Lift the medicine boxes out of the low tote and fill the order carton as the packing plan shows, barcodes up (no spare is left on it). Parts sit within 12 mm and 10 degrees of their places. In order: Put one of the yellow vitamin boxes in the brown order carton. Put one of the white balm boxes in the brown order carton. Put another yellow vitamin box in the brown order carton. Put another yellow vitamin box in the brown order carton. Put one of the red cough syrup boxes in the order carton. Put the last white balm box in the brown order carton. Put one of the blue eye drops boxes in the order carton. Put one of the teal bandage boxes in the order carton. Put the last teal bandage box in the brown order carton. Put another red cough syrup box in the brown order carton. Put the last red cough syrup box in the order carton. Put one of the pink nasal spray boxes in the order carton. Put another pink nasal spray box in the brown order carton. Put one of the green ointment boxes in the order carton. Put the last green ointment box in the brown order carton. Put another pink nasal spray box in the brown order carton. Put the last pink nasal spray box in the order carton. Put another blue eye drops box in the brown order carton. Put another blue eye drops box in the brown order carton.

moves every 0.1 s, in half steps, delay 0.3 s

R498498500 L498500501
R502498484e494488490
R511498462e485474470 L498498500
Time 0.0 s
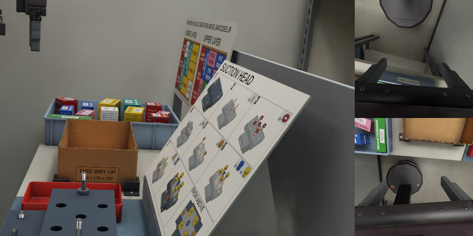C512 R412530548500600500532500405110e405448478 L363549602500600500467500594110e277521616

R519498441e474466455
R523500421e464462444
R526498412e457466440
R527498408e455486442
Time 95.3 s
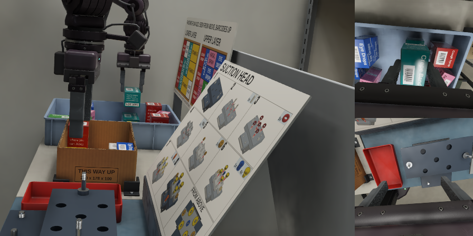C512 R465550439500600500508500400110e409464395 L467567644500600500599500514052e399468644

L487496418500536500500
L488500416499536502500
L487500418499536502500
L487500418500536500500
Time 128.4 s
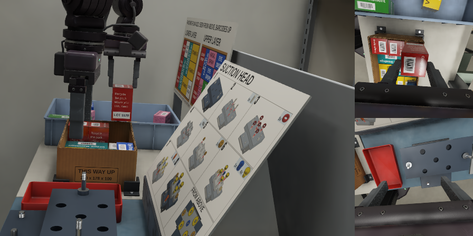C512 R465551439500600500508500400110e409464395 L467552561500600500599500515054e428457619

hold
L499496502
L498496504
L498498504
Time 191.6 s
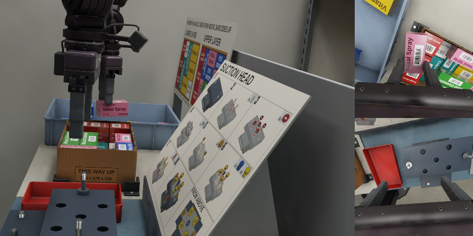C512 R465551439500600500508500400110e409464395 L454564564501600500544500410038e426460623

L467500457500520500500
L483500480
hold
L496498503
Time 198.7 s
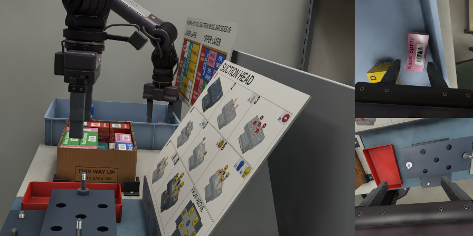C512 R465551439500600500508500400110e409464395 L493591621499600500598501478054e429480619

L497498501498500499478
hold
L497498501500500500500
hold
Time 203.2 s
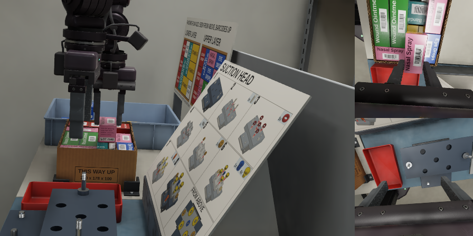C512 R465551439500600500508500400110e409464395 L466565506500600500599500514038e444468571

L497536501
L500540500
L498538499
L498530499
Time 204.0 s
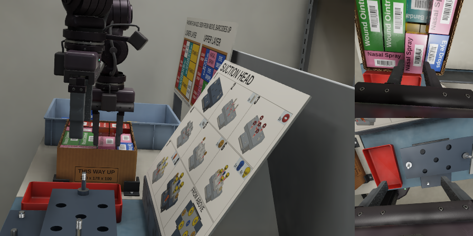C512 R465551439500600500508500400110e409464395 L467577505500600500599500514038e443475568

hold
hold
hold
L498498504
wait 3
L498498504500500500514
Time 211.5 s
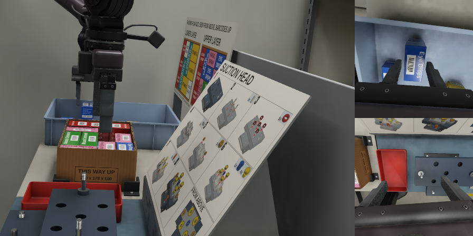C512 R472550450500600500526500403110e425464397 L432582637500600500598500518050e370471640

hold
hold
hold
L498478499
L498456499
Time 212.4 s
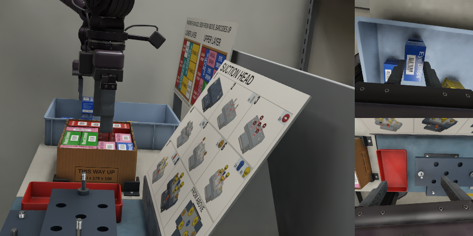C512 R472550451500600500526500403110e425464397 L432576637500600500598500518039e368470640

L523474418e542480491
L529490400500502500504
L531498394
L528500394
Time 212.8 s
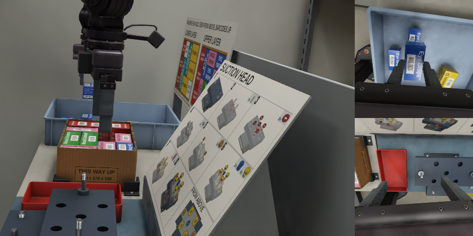C512 R472550451500600500526500403110e425464397 L434563628500600500598500518038e366466641

L527502396
L530502395
L530500395500502500500e580498459
L528500394e580498452
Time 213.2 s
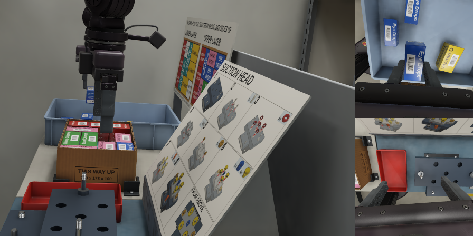C512 R472551450500600500526500403110e425464397 L441563605500600500598500518038e379464637

L530502395e576504447
L530502395498502499500e575508439
L528500394e570510435
L529500397e567506430
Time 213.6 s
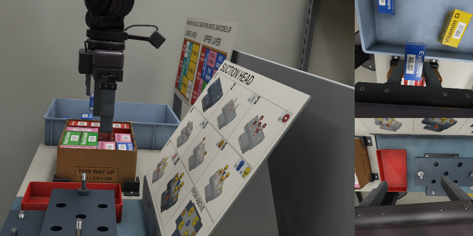C512 R472551450500600500526500403110e425464397 L448564582500600501599500517038e396464628

L529502397
L529500397
L526500400501502498500e551500411
L526500407e542488412
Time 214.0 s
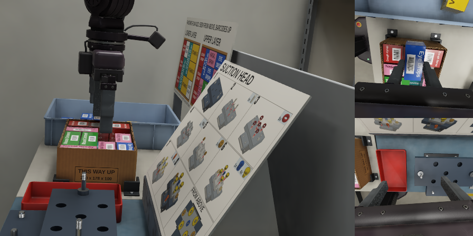C512 R472550450500600500526500403110e425463397 L455564558500600500599500516038e411466614

L519500430498502499500e528494431
L512498454
L503498480
L498498496
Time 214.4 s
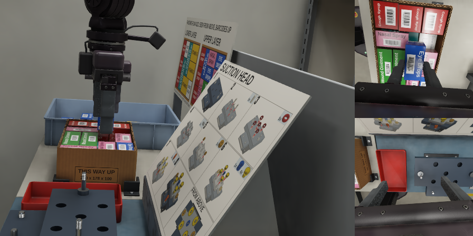C512 R472551450500600500526500403110e425464397 L461565536500600501599500515038e423466594

hold
hold
hold
hold
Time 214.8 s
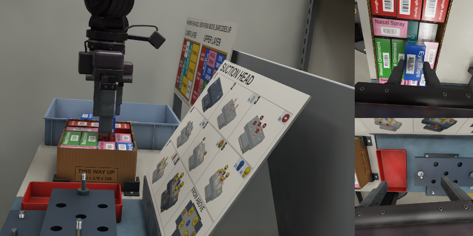C512 R472551450500600500526500403110e426463397 L462565532500600500599500515038e425466589

L498500503
L496500505
hold
hold
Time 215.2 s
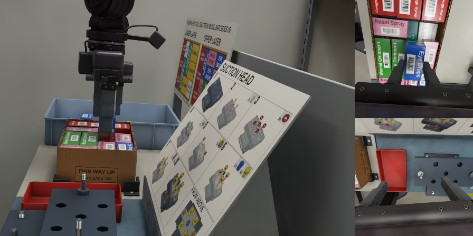C512 R472551450500600500526500403110e425463397 L463565531500600500599500515038e425466589

hold
L497508500
L499520502
L499532502
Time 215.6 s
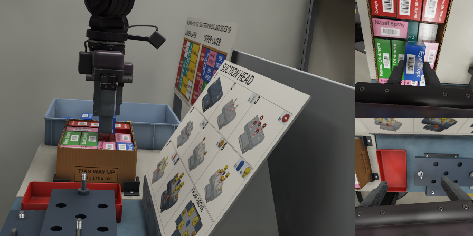C512 R472551450500600500526500403110e425463397 L462565532500600500599500515038e425466589

L499540502
L498540499
L497534498
L496526499
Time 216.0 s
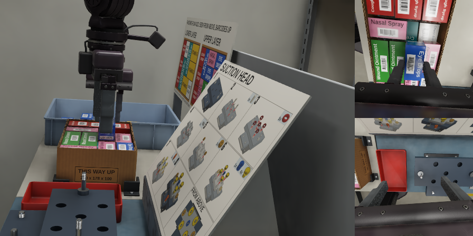C512 R472551450500600500526500403110e425463397 L463571532500600500599500515038e425469588

L497516500
L497508500
hold
hold
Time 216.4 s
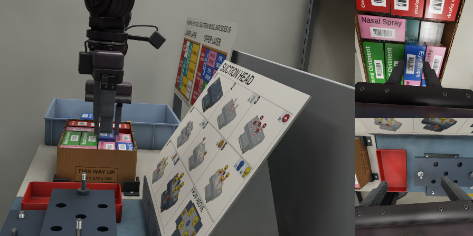C512 R472551450500600500526500403110e425463397 L463578531500600500599500515038e426474586

hold
L499498502500500500514
L499498502500500500508
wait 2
L496492502
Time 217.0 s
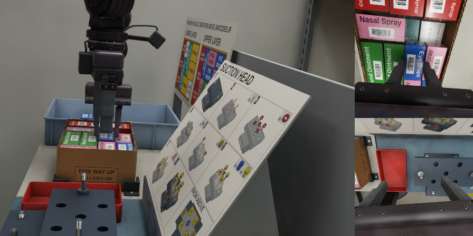C512 R472551450500600500526500403110e425463397 L463579531500600500599500515038e426475586

L496484502
L491474513
L480464535
Re503500502 L466466560e480470557
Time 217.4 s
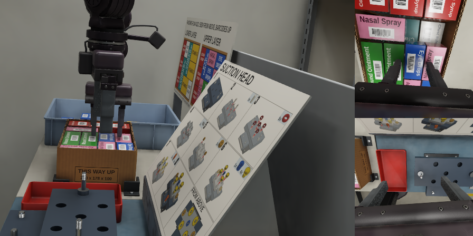C512 R472551450500600500526500403110e425463397 L463578531500600500599500515052e426474586

L455480581500498500504e469472572
L450492592
L448496594
L448500594
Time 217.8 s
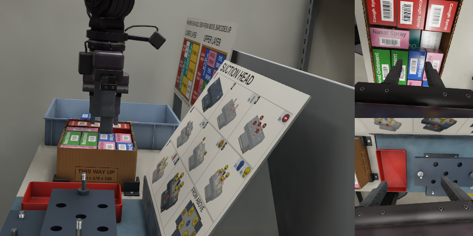C512 R472551450500600500526500403110e425463397 L459572538500600500599500515046e423469595

L450500592
L448498594
L448498594e429488562
L448500594e426486557
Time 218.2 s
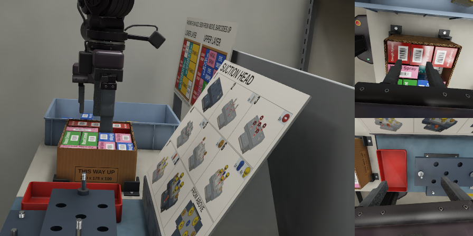C512 R472550450500600500526500403110e425464397 L448571559501600500599499515050e412466614

L448500594
L448500594502498501500e414510549
L448500594e405520544
L448502594e404514536
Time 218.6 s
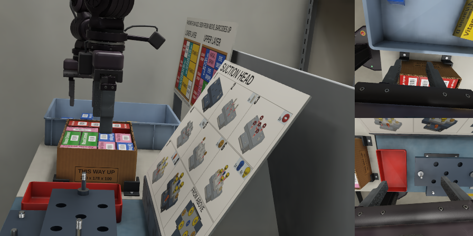C512 R472551450500600500526500403110e425464397 L437570580501600500599499515050e395464629

L450504592e405516527
L454514583e420520518
L463530564
L478532541
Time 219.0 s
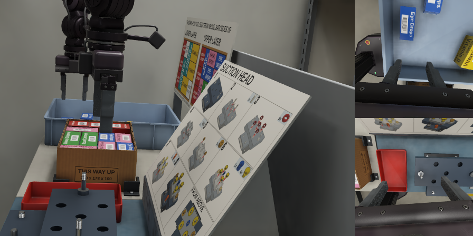C512 R472550450500600500526500403110e425464397 L426571600500600500599500516050e373467639

L491524516
L498512503
L498504499
L498500499500498500500
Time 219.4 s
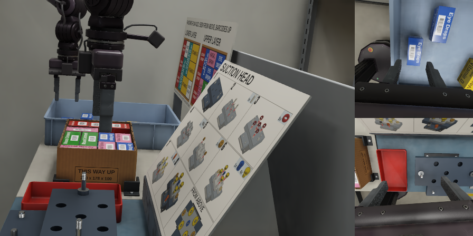C512 R472550451500600500526500403110e425463397 L419577616500600500599500516050e360471642

hold
L498498499
L500502497
L501510498500502500500
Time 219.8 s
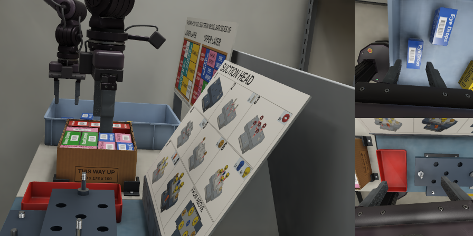C512 R472550450500600500526500403110e425464397 L419578616500600500599500517050e360471641

L501530498
L500556500e526526495
L497562500
L498546499
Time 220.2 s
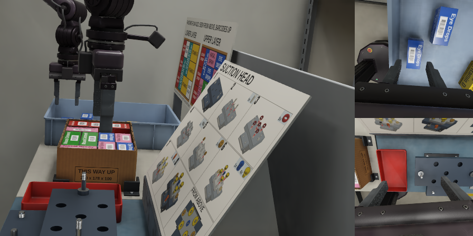C512 R472550451500600500526500403110e425464397 L419579615500600500599500516050e361471641

L498524499
L497510500
hold
L498498499
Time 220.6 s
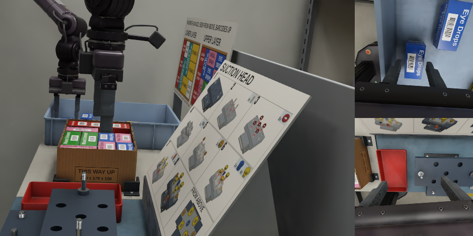C512 R472550451500600500526500403110e425464397 L419591615500600500599500516050e366476641

L498498499500500500482
hold
hold
hold
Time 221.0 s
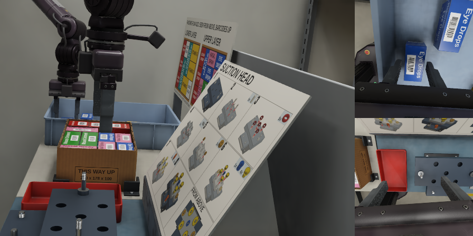C512 R472550450500600500526500403110e425464397 L419592615500600500599500516050e366476640

hold
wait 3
L498480499
L498458499
L498434499
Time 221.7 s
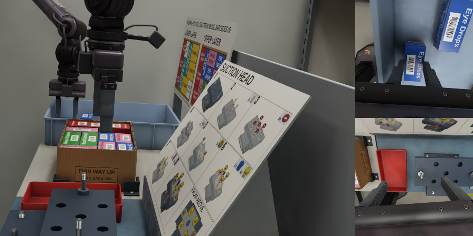C512 R472550451500600500526500403110e425464397 L419592615500600500599500516038e366476640

L496418499
L498412499
L500414497500502500500
L509432484500514500500
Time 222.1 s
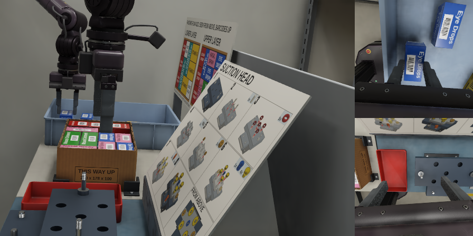C512 R472550451500600500526500403110e425464397 L419584615500600500599500516038e362474641

L518456469499528502500
L530474455500534500500e555484493
L535488449500536500500e564486490
L536496444500536500500e568490488
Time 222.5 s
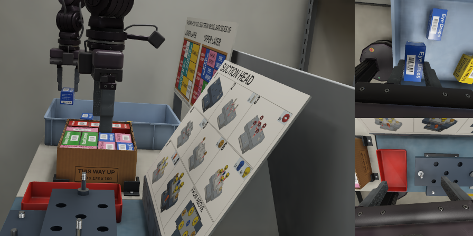C512 R472550451500600500526500403110e425464397 L420566614501600500599499512038e357470642

L536498444500536500500e569494484
L536498444500536500500e569492481
L536500444500536500500
L536500444500536500500
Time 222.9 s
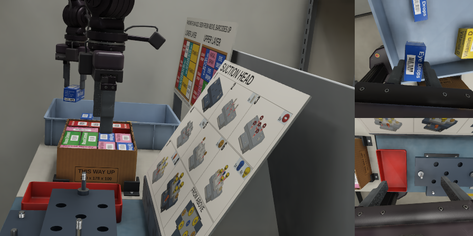C512 R472551450500600500526500403110e425464397 L427563603500600500599500484038e369468640

L536502444500536500500
L536502444498536499500
L536500447498536499500
L536500447501536498500
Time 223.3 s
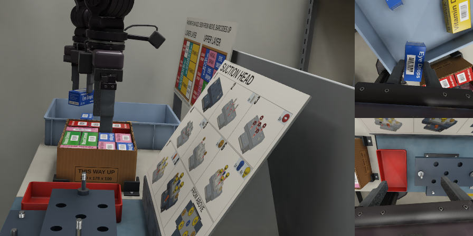C512 R472550450500600500526500403110e425464397 L436563591500600500590500457038e384466635

L536500444501536498500
L536500444500536500500e556492454
L535500446500536500500
L536500447500536500500
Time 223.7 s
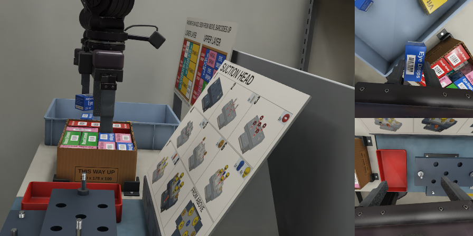C512 R472551450500600500526500403110e425464397 L446564577500600500573500431038e400466625

L535500446498536499500
L536500447500536497500
L535500446500536500500
L534500448500534500500
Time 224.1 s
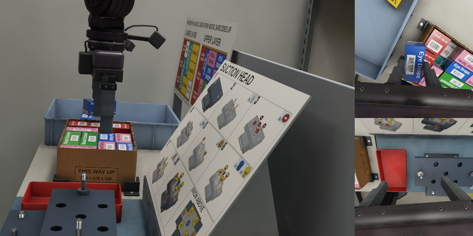C512 R472551450500600500526500403110e425464397 L453564566499600500553501415038e409465617

L532500454500532500500
L523500465500524500500
L514500478500516497500
L504498491500508497500
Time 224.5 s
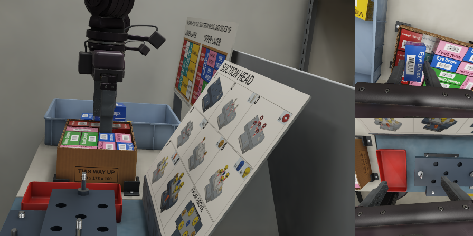C512 R472551450500600500526500403110e425464397 L462564554500600500528500404038e417465605

L498498499
hold
hold
L497510500499500502500
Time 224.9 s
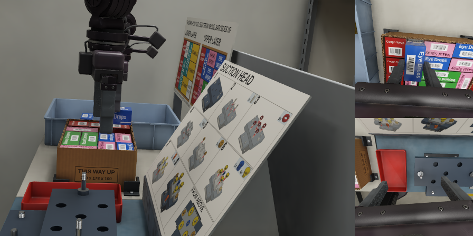C512 R472551450500600500526500403110e425464397 L466565548501600500515500401038e421465599

L497524500
L499542502
L499552502e510526483
Re506502505 L496546502
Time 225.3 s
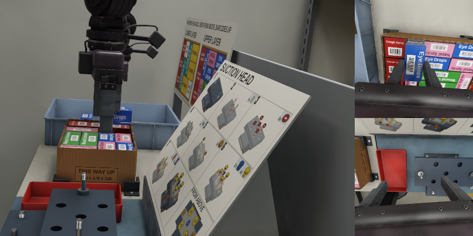C512 R472550450500600500526500403110e425464397 L466566548500600500515500401038e421466599

L498532503
L496516502500500500500
hold
L497498500
